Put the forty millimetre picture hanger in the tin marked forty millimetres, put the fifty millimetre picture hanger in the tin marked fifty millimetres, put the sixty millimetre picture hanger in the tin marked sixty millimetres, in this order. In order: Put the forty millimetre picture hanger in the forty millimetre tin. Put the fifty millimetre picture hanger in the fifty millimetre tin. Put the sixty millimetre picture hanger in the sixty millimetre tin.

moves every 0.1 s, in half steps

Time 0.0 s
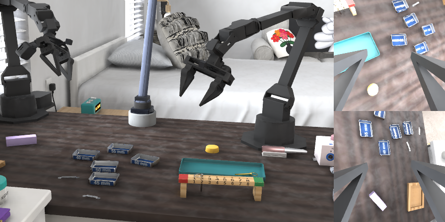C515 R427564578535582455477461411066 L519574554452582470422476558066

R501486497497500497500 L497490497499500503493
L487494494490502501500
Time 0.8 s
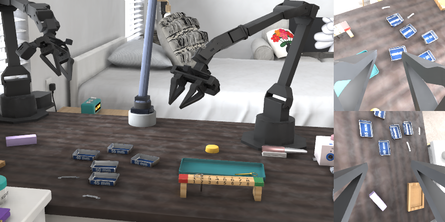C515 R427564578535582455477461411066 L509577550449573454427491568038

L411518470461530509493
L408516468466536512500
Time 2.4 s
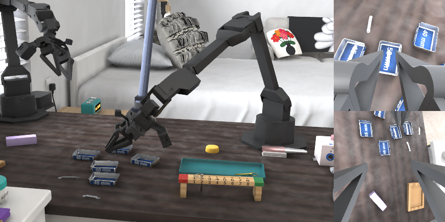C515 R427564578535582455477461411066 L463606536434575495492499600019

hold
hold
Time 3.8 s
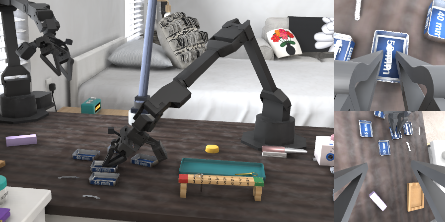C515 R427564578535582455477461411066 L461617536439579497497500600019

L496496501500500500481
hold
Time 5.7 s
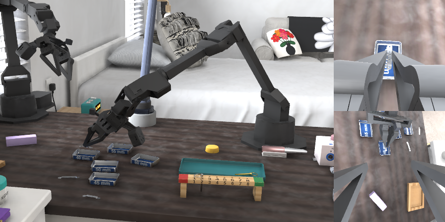C515 R427564578535582455477461411066 L445610558436576512519500598007

L488494496497500499500
L488506496496500495500
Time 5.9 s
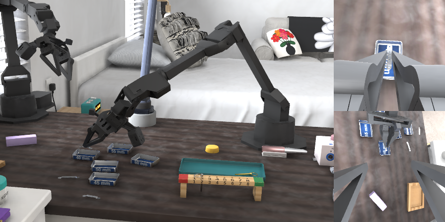C515 R427564578535582455477461411066 L445611557437577512519500598007

L486514496
L487514498
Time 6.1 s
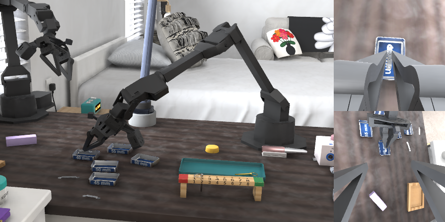C515 R427564578535582455477461411066 L445614557439579511519500598007

L488514502498502501500
L492514501
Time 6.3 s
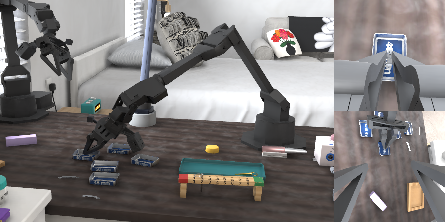C515 R427564578535582455477461411066 L445617557440579512519500598007

L492504501499500503500
L490496501
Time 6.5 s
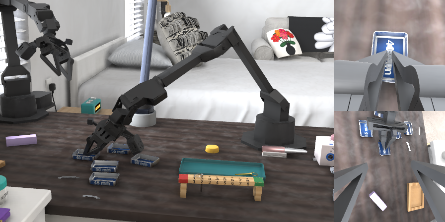C515 R427564578535582455477461411066 L445618557440579512519500598007

hold
hold
L492492503499500503510
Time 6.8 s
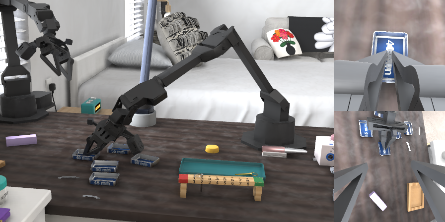C515 R427564578535582455477461411066 L445618557440579512519500598008

L492492503499500503508
hold
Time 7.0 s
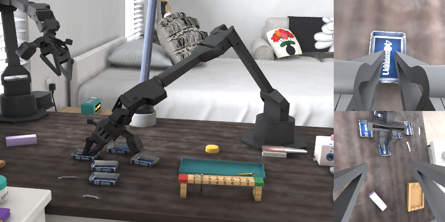C515 R427564578535582455477461411066 L444618558440579512520500598015

hold
L494468494498500505500
L491426486497500510500
L497392484498502513500
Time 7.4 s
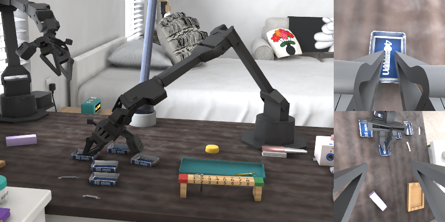C515 R427564578535582455477461411066 L445618558440579512520500598015

L511366483498502518500
L531360481501506527504
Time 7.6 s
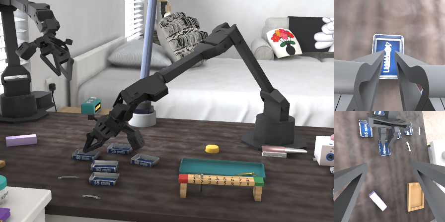C515 R427564578535582455477461411066 L445611557439578513521500598015

L563384480503510533500
L591416477506514534500
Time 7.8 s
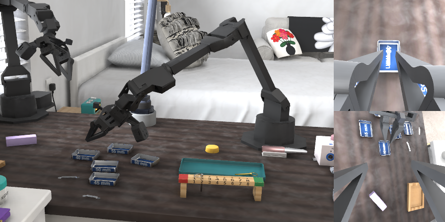C515 R427564578535582455477461411066 L448605557436575514523501597019

L611438472507514533500
L623454470507514525500
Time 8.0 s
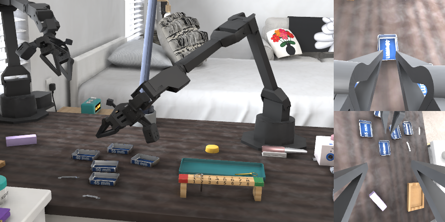C515 R427564578535582455477461411066 L458601554430569520530503595019

L631466473503516514500
L629478476497516499500
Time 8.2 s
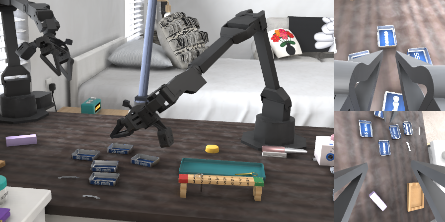C515 R427564578535582455477461411066 L468601552428566524534503594019

L621490477492516484500
L599512480490514478500
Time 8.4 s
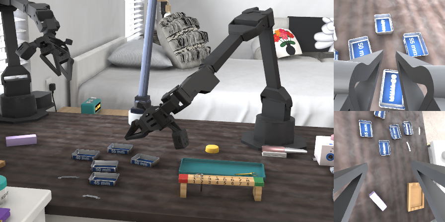C515 R427564578535582455477461411066 L479601550432568527538502592019

L571538486491512480500
L544544491493508486500
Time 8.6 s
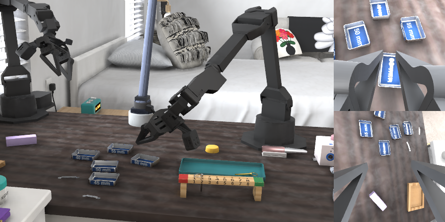C515 R427564578535582455477461411066 L485604549438573528541501591019

L522530497
hold
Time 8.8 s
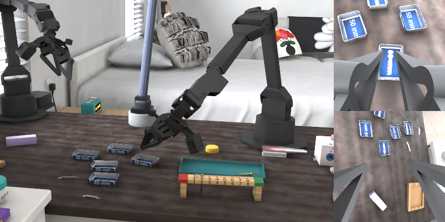C515 R427564578535582455477461411066 L488608548441576528543501590019

hold
hold
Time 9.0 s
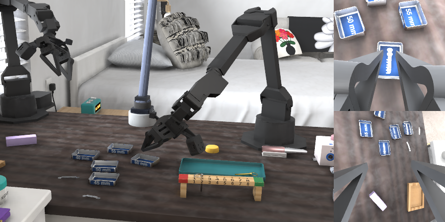C515 R427564578535582455477461411066 L488609549441576528544500590019

L500510500497498497500
L501522502495498493500
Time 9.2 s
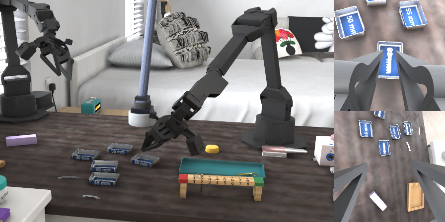C515 R427564578535582455477461411066 L488609548442576528543501590019

L501530502495498491500
L499530504495500493500
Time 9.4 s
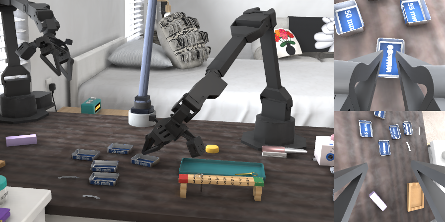C515 R427564578535582455477461411066 L489612548443578526543500590019

L499528503
L498524501
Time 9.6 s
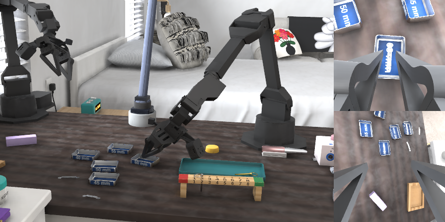C515 R427564578535582455477461411066 L489614549445579526543500590019

L496520501
L496516501
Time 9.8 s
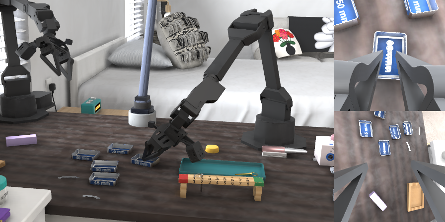C515 R427564578535582455477461411066 L489616549445580526543501590019

hold
L497504503500500500500
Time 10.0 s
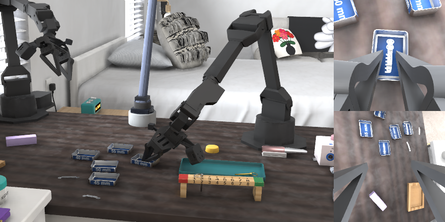C515 R427564578535582455477461411066 L489617549445580525543501590019

hold
hold
L497500503500500500481
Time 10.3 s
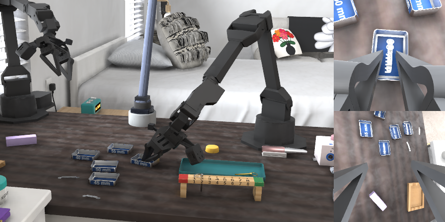C515 R427564578535582455477461411066 L489618549445579525543501590018

hold
hold
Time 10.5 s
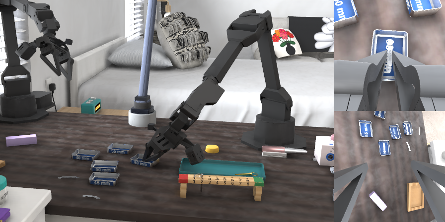C515 R427564578535582455477461411066 L488617549445579526543500591007

hold
L498494501
L494462496497500503500
L490426491494500508500
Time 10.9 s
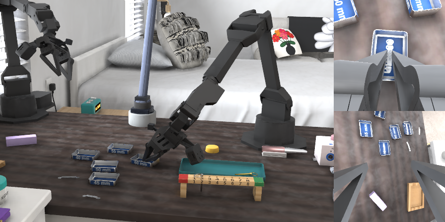C515 R427564578535582455477461411066 L488617549445579526542500591007

L478392486497496516500
L463374479498490526500
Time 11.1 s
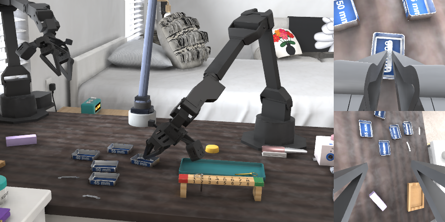C515 R427564578535582455477461411066 L489615549445580526542499591007

L443400471504480528500
L429436466506472530500
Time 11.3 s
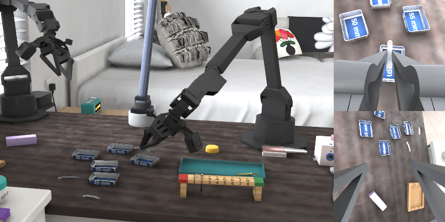C515 R427564578535582455477461411066 L486607548440576525540501592007

L411460457504464524500
L399480453502458512500
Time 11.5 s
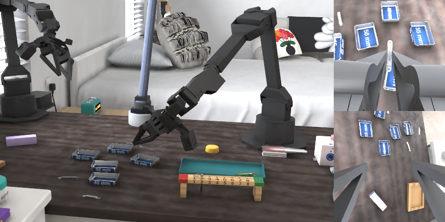C515 R427564578535582455477461411066 L481603546433571522532501595007

L393492455499456498500
L394498459497460491500
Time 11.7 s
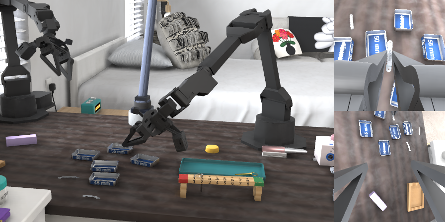C515 R427564578535582455477461411066 L472604541430570513517499599007

L415510468492472490500
L438518475491482493500
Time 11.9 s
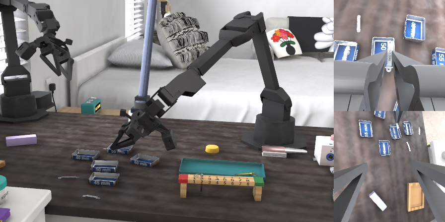C515 R427564578536582455477461411066 L465605539432574506506498600007

L464514481
L478500486494496500500
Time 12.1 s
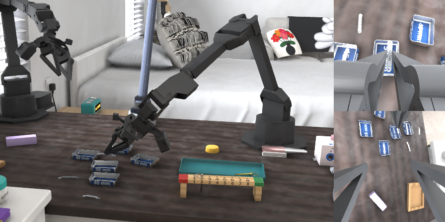C515 R427564578535582455477461411066 L463608538434575503504499600007

L486488490
hold
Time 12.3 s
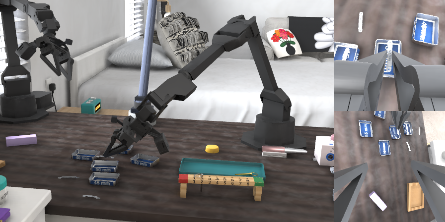C515 R427564578535582455477461411066 L462609537435576502503500600007

L489484493497500503500
L487496494497500499500
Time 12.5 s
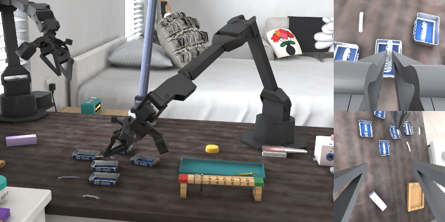C515 R427564578535582455477461411066 L462609537435576502503500600007

L485510495498500494500
L486518496496502495500
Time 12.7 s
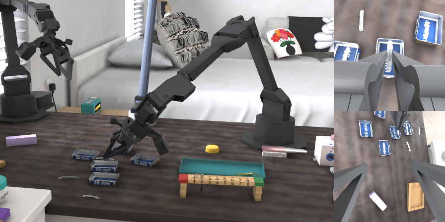C515 R427564578535582455477461411066 L462610537436577501502500600007

L487520498
L489520500496502499500
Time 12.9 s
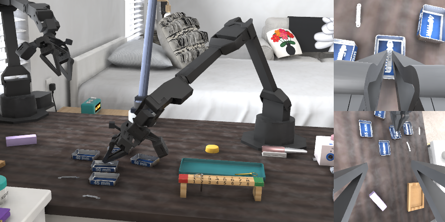C515 R427564578536582455477461411066 L462613537438579502503500600007

L493518498498500501500
L494510500
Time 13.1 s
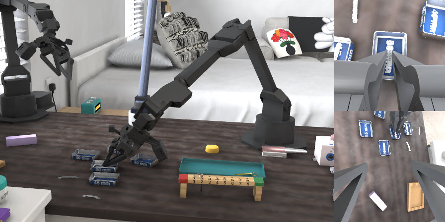C515 R427564578536582455477461411066 L462617537439579502503500600007

hold
hold
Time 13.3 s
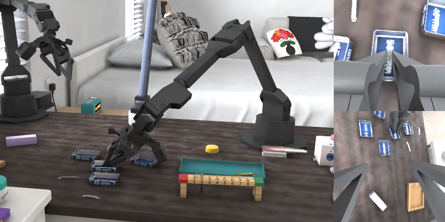C515 R427564578536582455477461411066 L461617537439579502503500600007

hold
L496496501498500501510
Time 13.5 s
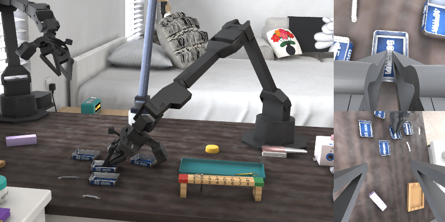C515 R427564578536582455477461411066 L461617537439579501503500600007

L496496501498500501508
hold
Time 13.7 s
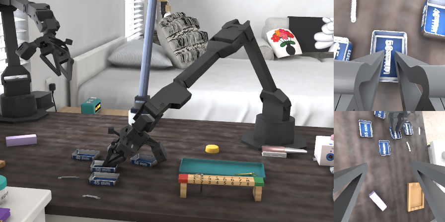C515 R427564578536582455477461411066 L461617537439579501503501600015

hold
L497490497
L491456493498500505500
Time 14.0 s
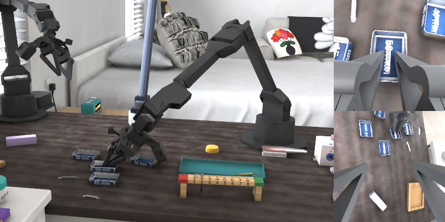C515 R427564578536582455477461411066 L461618537439579501503501600015

L489418487495500510500
L490386478495502517500
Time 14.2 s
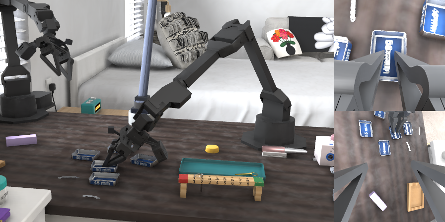C515 R427564578536582455477461411066 L461617537439580502503500600015

L491364463493502523504
L498386433495506527500
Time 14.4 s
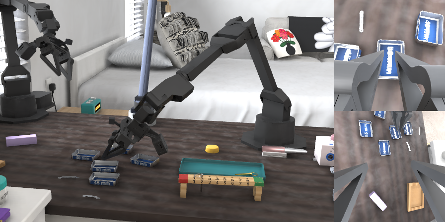C515 R427564578536582455477461411066 L461610536437577503504500600017

L507426404498508524500
L509458387500508513500
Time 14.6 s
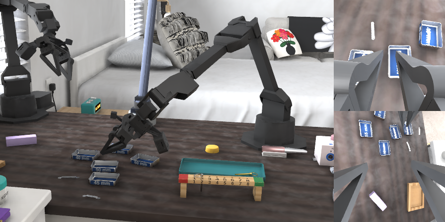C515 R427564578536582455477461411066 L462604528431573504508502600019

L512488388501504497500
L506510415499504490500
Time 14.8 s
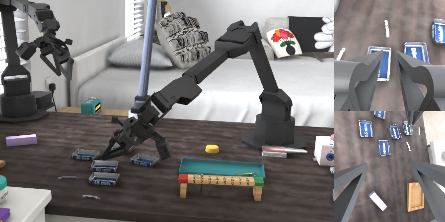C515 R427564578536582455477461411066 L464605519433574506508500600019

L499518448497504491500
L493512475496504495500
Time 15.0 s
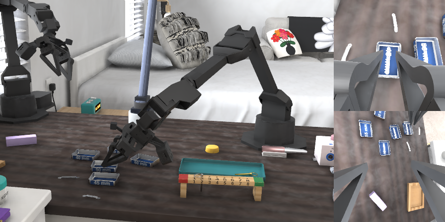C515 R427564578536582455477461411066 L464608516436576506510500600019

L492500488
hold
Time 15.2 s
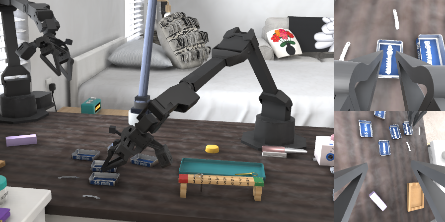C515 R427564578536582455477461411066 L464610515437577507510500599019

hold
L491496493496500499500
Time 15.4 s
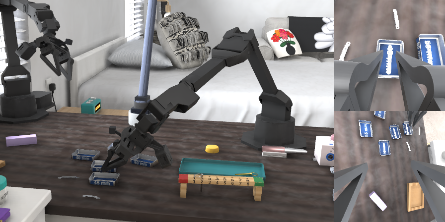C515 R427564578536582455477461411066 L464610515437577507510500599019

L488510496495500498500
L489524500496500495500
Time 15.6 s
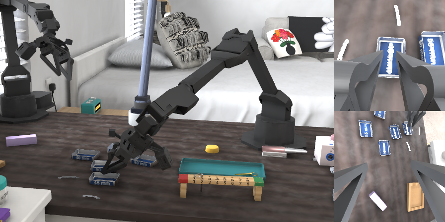C515 R427564578536582455477461411066 L464612515439579506510500599019

L489526506497502497500
L489520504
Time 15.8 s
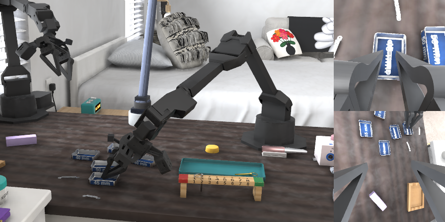C515 R427564578536582455477461411066 L464616516440580507511499599019

L492512501
L493504498
